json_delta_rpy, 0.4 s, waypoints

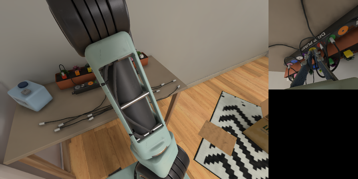R 625 -22 851, 53 -23 -82, 42 91 2, 11. Base. Camera -8 100 1348, 63 -30 -71, -43 -90 0

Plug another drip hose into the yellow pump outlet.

{"arm": {"position": {"x": -1.1, "y": -2.5, "z": -7.4}, "rotation": {"roll": -0.5, "pitch": 0.7, "yaw": 9.9}, "grip": 0.00}, "base": {"forward": -0.2, "left": 0.2, "turn_left": 0.0}}
